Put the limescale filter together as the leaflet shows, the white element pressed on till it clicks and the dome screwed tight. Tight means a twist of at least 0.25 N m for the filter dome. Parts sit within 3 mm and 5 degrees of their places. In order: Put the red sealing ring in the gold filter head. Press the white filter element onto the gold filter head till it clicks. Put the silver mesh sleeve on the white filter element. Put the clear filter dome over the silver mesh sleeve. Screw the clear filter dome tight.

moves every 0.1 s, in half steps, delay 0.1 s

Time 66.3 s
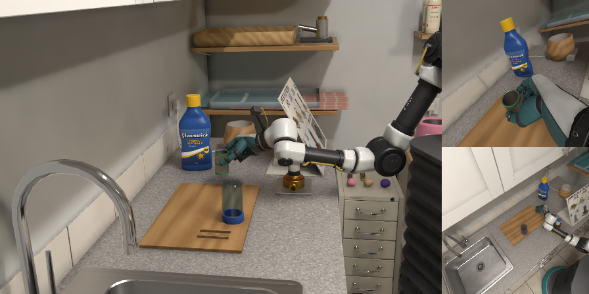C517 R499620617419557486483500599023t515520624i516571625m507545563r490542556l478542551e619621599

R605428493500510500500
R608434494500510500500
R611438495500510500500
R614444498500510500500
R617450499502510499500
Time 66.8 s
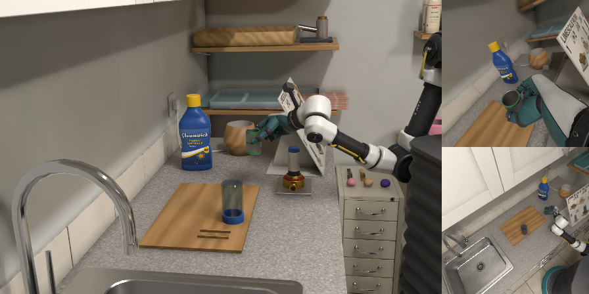C517 R524604616418557493491500600023t515520624i516571625m507545563r490543556l478542551e632625595

R616464501502510499500
R590478501
R548490500500504500500
hold
Rt503522495
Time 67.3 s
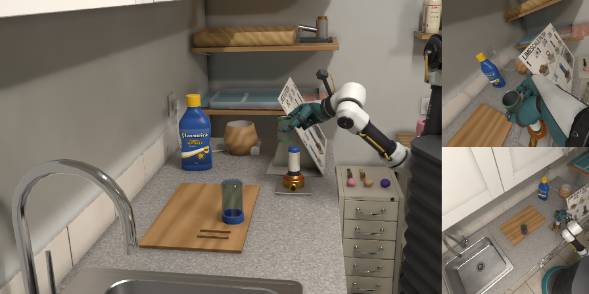C517 R544598617418557497496500600023t515520624i516571625m507545563r490543556l478542551e642627590

hold
R499498498
R506500500500496500500
R514504503500488500500
R522508506500480500500
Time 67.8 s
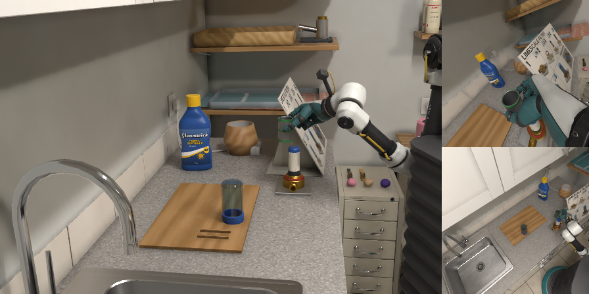C517 R544599617418557496495500600023t516520624i516571625m507545563r490543556l478542551e644627593

R527510508500474500500
R526510504500476500500
R520510500499482498500
R509510496499490498500
R503512497
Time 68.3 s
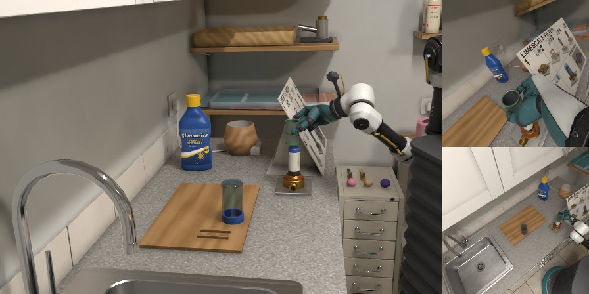C517 R550602618420558482478500598023t516520624i516571625m507545563r490543556l478542551e655625611

R500516496
R498518496500500500500
R498528496
R499546498
R499562498
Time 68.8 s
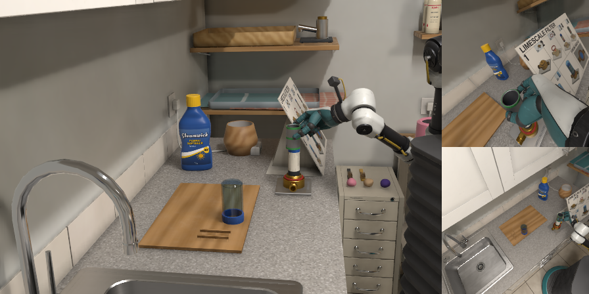C517 R550607618420558481477501597023t516520624i516571625m507545563r490543556l478542551e660625612

R501570497
R501568497
R499560498
R499546498
R498534496
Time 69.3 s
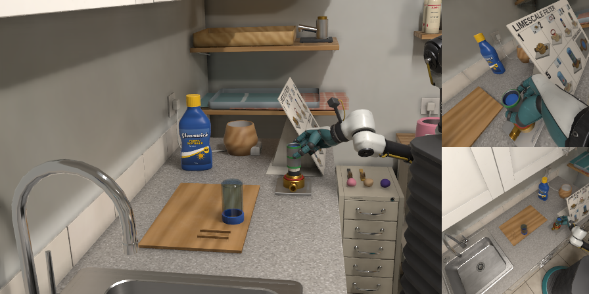C517 R550623618420557481477501597023t516520624i516570625m507545563r490543556l478542551e668623611

R498522496
hold
hold
hold
hold
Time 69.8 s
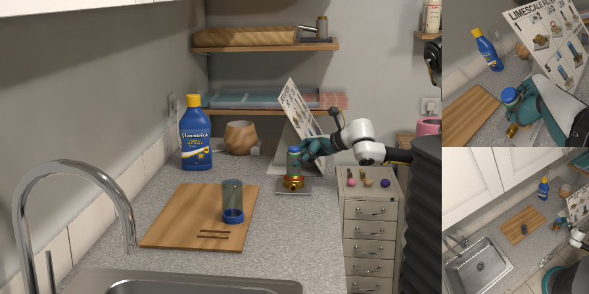C517 R550627618420557481477500597024t516519624i516572626m507545563r490543556l478542551e669623611

Rt501511498i500490498
R499500498t500501500i500500501
Rt500498500i500502500
Rt500496500i501504500
Rt499490500i500511499m500499503r500499502l500499501
Rt499487500i499514500m500498507r500497503l501497503
Rt499492500i499510500m500498507r500498506l501498505
Rm500500506r500499504
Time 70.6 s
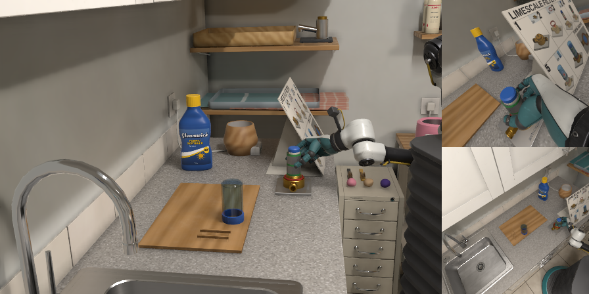C517 R550627618420558481477501597043t515507625i516586626m507543569r490540560l479539554e670623611

Rm500500504r500500503l500500502
Rm500500503r500500502l500500502
Rr500500502
Rr500500502
R509490501r500500502l501500502
R523480503m500500501r500500502
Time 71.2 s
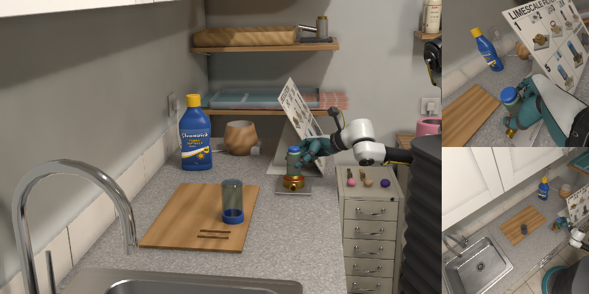C517 R550627618420557481477501597043t515507624i516586626m507543574r490540564l479539558e670623611

R535460505t500496500i500505500l500500502
R539434501500498500500l500500501
R519414488502496499500t500496500
R479404470501492497500
R439410454501486493500
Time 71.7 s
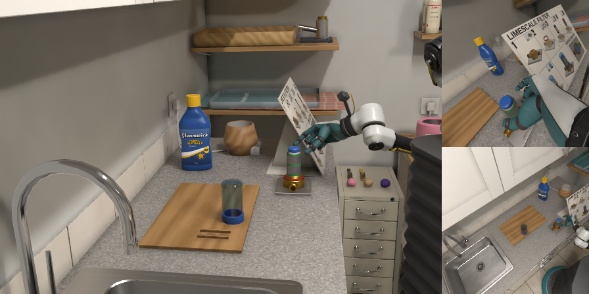C517 R555612617421558479475500597050t515503625i516591626m507543574r490540566l479539559e669623612

R418418445502480490500
R416430444505474487500
R418440445507468486500
R426450448508462484500
R432458452509462485500
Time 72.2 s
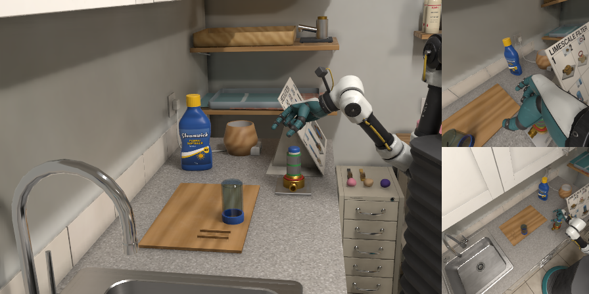C517 R537596604434567466454500589050t515502625i516591626m507543574r490540566l479539559e633625599

R441466458509462485500
R446474460509462485500
R451478460512462486500
R453480461512462488500
R458482461512462488500
